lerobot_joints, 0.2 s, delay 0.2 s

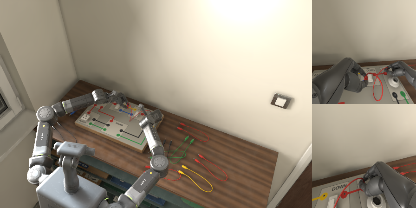R joints 102 15 -92 59 49 -49 106, 786 -31 907, 39 52 -76, 85 -53 7, 0, tips 20 42 122, 17 50 123, 7 45 64, -10 43 57, -21 42 52. L joints 120 33 -102 74 91 -45 71, 708 107 997, 12 -59 -80, -98 -22 2, 0, tips 11 -37 124, 16 -58 126, 6 -45 63, -10 -44 55, -22 -42 51. Torso joints 169. Base. Camera -324 -604 2364, 61 30 -74, 45 -89 2
{"right_j1.pos": 101.6, "right_j2.pos": 14.7, "right_j3.pos": -91.7, "right_j4.pos": 59.4, "right_j5.pos": 49.3, "right_j6.pos": -48.6, "right_j7.pos": 106.1, "right_grip.pos": 0, "right_thumb_x.pos": 19.8, "right_thumb_y.pos": 41.7, "right_thumb_z.pos": 121.8, "right_index_x.pos": 17.1, "right_index_y.pos": 50.3, "right_index_z.pos": 122.8, "right_middle_x.pos": 6.7, "right_middle_y.pos": 44.7, "right_middle_z.pos": 63.7, "right_ring_x.pos": -9.9, "right_ring_y.pos": 43.0, "right_ring_z.pos": 56.9, "right_little_x.pos": -21.3, "right_little_y.pos": 41.9, "right_little_z.pos": 51.6, "left_j1.pos": 119.5, "left_j2.pos": 33.3, "left_j3.pos": -101.8, "left_j4.pos": 74.3, "left_j5.pos": 90.9, "left_j6.pos": -45.3, "left_j7.pos": 71.1, "left_grip.pos": 0, "left_thumb_x.pos": 11.2, "left_thumb_y.pos": -36.8, "left_thumb_z.pos": 124.1, "left_index_x.pos": 15.7, "left_index_y.pos": -58.3, "left_index_z.pos": 126.3, "left_middle_x.pos": 6.4, "left_middle_y.pos": -45.1, "left_middle_z.pos": 63.1, "left_ring_x.pos": -10.4, "left_ring_y.pos": -43.5, "left_ring_z.pos": 55.4, "left_little_x.pos": -21.9, "left_little_y.pos": -41.9, "left_little_z.pos": 50.9, "t1.pos": 168.7, "forward.pos": 0.0, "left.pos": 0.0, "turn_left.pos": 0.0}

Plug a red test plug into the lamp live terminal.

{"right_j1.pos": 102.1, "right_j2.pos": 14.7, "right_j3.pos": -92.5, "right_j4.pos": 59.6, "right_j5.pos": 49.5, "right_j6.pos": -48.5, "right_j7.pos": 106.6, "right_grip.pos": 0, "right_thumb_x.pos": 18.4, "right_thumb_y.pos": 60.7, "right_thumb_z.pos": 112.9, "right_index_x.pos": 21.1, "right_index_y.pos": 31.6, "right_index_z.pos": 114.0, "right_middle_x.pos": 6.7, "right_middle_y.pos": 44.2, "right_middle_z.pos": 63.2, "right_ring_x.pos": -10.0, "right_ring_y.pos": 43.0, "right_ring_z.pos": 55.9, "right_little_x.pos": -21.3, "right_little_y.pos": 41.1, "right_little_z.pos": 51.2, "left_j1.pos": 119.8, "left_j2.pos": 33.3, "left_j3.pos": -101.8, "left_j4.pos": 74.5, "left_j5.pos": 90.8, "left_j6.pos": -45.5, "left_j7.pos": 71.3, "left_grip.pos": 0, "left_thumb_x.pos": 14.8, "left_thumb_y.pos": -52.6, "left_thumb_z.pos": 118.6, "left_index_x.pos": 18.1, "left_index_y.pos": -43.4, "left_index_z.pos": 121.3, "left_middle_x.pos": 6.3, "left_middle_y.pos": -45.0, "left_middle_z.pos": 63.1, "left_ring_x.pos": -10.6, "left_ring_y.pos": -43.8, "left_ring_z.pos": 55.0, "left_little_x.pos": -21.3, "left_little_y.pos": -41.0, "left_little_z.pos": 51.2, "t1.pos": 168.0, "forward.pos": 0.0, "left.pos": -0.1, "turn_left.pos": 0.0}
